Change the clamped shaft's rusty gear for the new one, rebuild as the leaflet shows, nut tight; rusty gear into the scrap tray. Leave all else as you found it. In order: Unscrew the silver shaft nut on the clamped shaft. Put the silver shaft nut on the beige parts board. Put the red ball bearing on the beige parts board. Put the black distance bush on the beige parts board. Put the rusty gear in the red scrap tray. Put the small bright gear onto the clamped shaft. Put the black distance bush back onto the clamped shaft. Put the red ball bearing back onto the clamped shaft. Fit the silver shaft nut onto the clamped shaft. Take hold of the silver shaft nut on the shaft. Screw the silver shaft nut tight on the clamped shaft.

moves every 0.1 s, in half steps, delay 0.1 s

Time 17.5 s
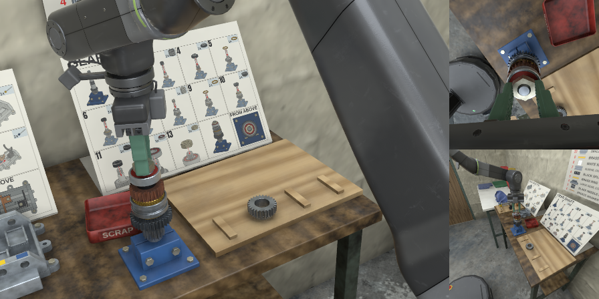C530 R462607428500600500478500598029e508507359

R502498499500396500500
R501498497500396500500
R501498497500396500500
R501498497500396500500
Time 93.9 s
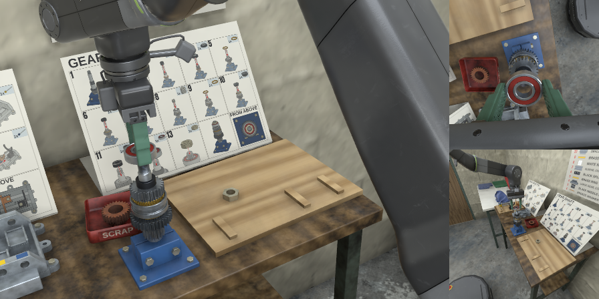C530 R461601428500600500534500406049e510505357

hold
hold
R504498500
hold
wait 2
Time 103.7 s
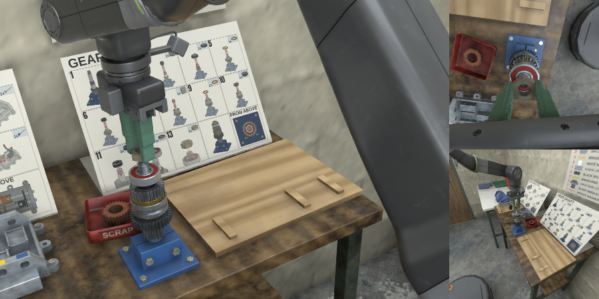C530 R462602428500600500567500426029e509506358

R502522499
R502520499
R502512499
hold
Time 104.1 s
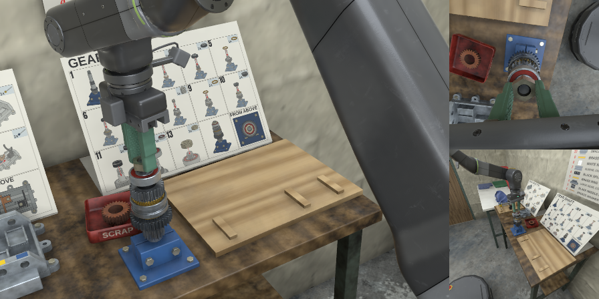C530 R462606428500600500567500426029e508507359

hold
R504504498500544500500
R504504498500588500500
R504504498500602500500
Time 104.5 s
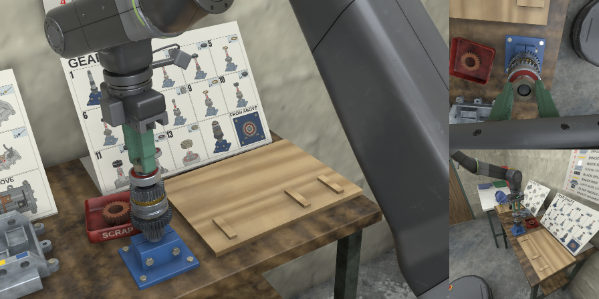C530 R462606428500600500557500418029e508507359

R504504498500604500500
R504504498500606500500
R504504498500606500500
R504504498500604500500
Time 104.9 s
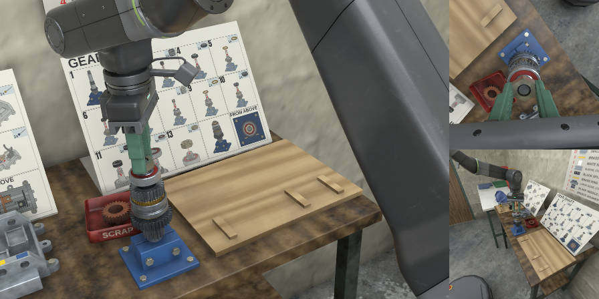C530 R462606428500600500481500402029e508507359

R504504498500604500500
R504502498500606500500
R504502498500606500500
R504502498500604500500
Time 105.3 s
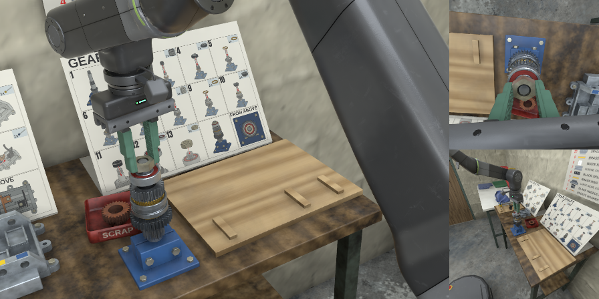C530 R462606428500600500416500445029e508507359

R503502496500604500500
R503502496500604500500
R503502496500604500500
R503502496500606500500
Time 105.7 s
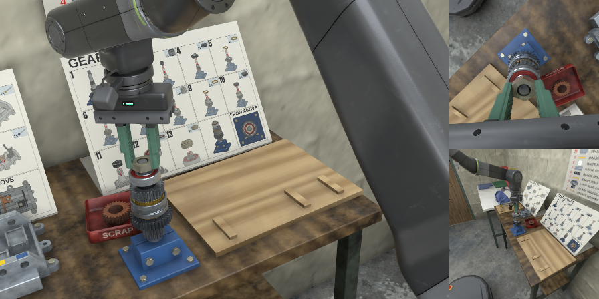C530 R462606428500600500402500522029e508507359

R503502496500606500500
R503502496500604500500
R501502497500604500500
R501500497500604500500
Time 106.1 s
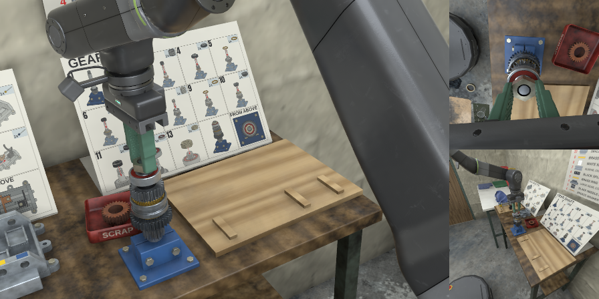C530 R462606428500600500448500585029e509507359

R501500497500604500500
R501500497500604500500
R502500499500596500500
R502500499500560500500
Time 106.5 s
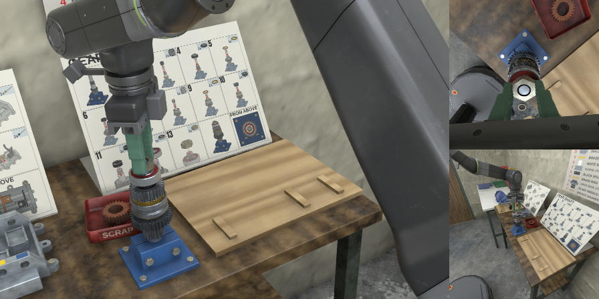C530 R462607428500600500525500597029e509507359

hold
hold
R502500499500500500500
R502500499500500500513
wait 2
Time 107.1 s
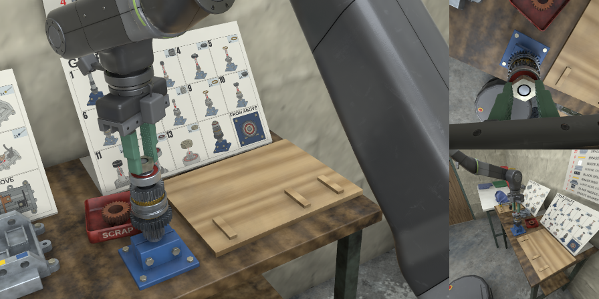C530 R462607428500600500549500587029e508507359

hold
hold
hold
R501498497500494500500
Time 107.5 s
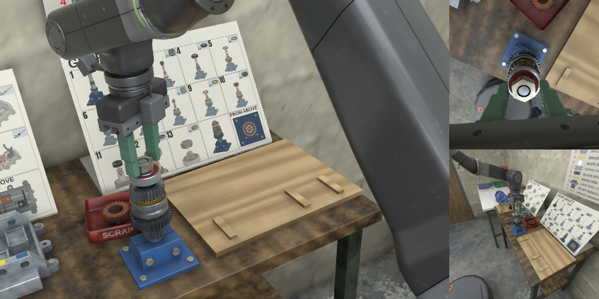C530 R462607428500600500549500587042e508507359

R501498497500456500500
R502498499500416500500
R502498499500398500500
R502498499500396500500
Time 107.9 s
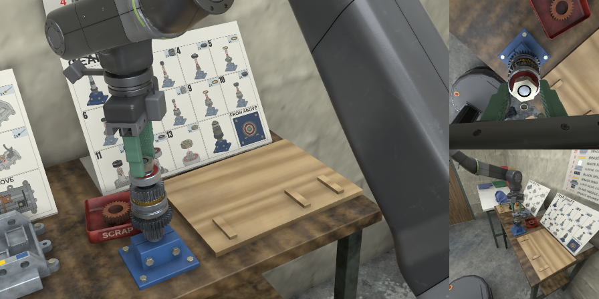C530 R462607428500600500508500600042e508507359

R502498499500396500500
R502498499500396500500
R504498498500396500500
R504498498500396500500
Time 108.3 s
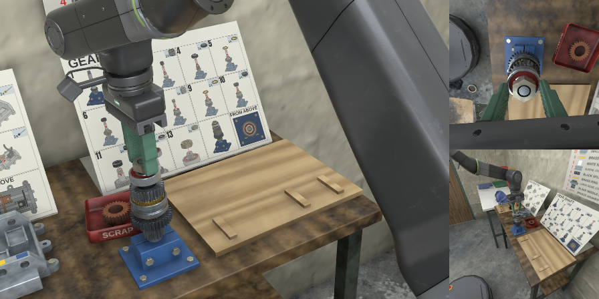C530 R462607428500600500434500575042e508507359

R502498499500396500500
R502498499500396500500
R502498499500396500500
R502498499500396500500
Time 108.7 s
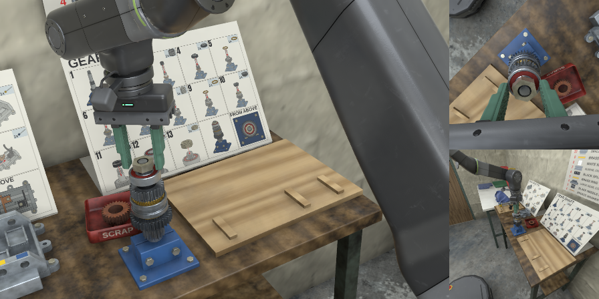C530 R462607428500600500400500504042e509507359

R502498499500396500500
R502498499500396500500
R502498499499396498500
R502498499499396498500
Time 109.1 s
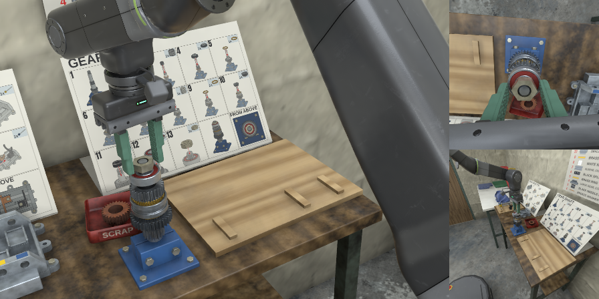C530 R462606428500600500428500430042e509507359

R501500497500396500500
R501500497500396500500
R502498499500396500500
R502498499500396500500
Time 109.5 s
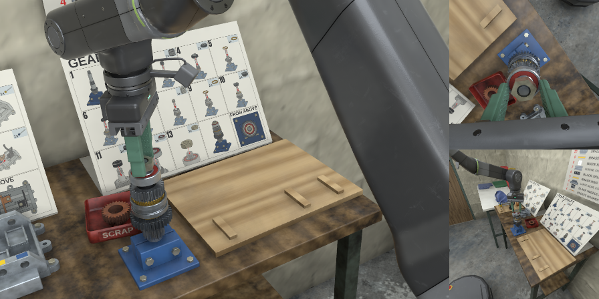C530 R462607428500600500501500400042e508507359

R504498498500396500500
R504498498500396500500
R502498499500396500500
R502498499500396500500
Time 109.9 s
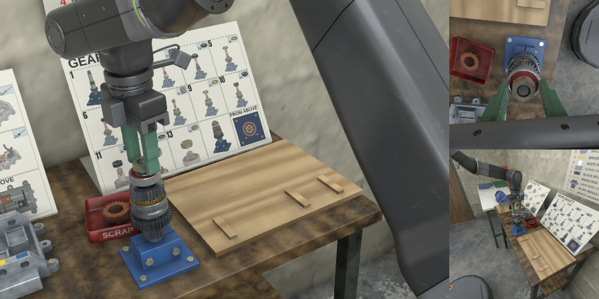C530 R462607428500600500572500431042e508507359

R502498499500398500500
R502498499500404500500
R502498499500440500500
hold
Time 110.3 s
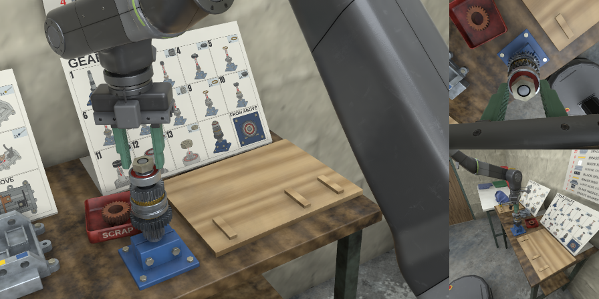C530 R462606428500600500600500497042e508507359

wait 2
R502498499500500500460
R502498499500500500460
R501498497501500502460
hold
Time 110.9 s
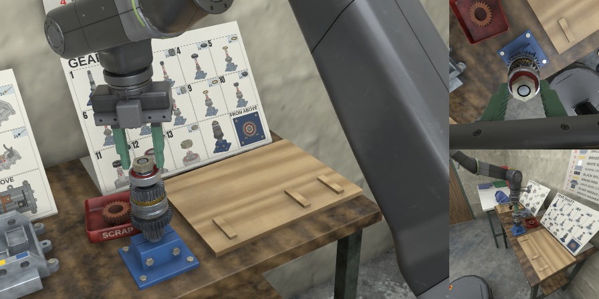C530 R462606428500600500600500500042e508507359

R504498498500500500500
R502500499500500500490
R502500499500524500490
R502500499500566500490
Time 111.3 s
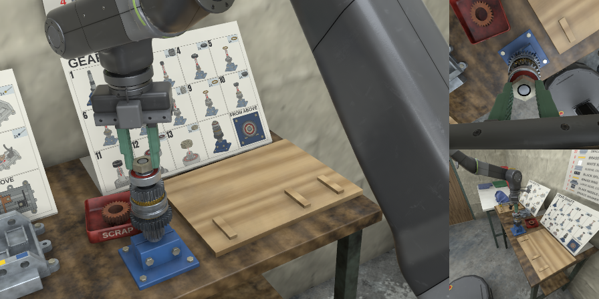C530 R462606428500600500600500498029e509507358

R502500499500594500500
R502500499500604500500
R504500498500604500500
R504500498500604500500
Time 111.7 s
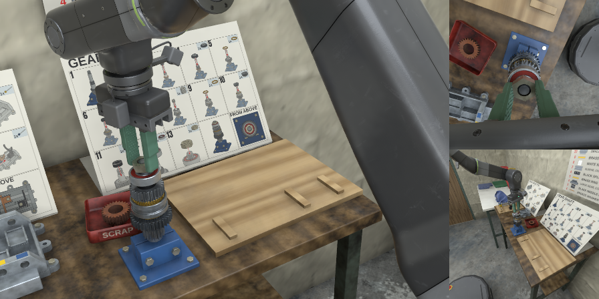C530 R462606428500600500574500433029e508507359

R504500498500604500500
R504500498500604500500
R504500498500604500500
R504500498500604500500
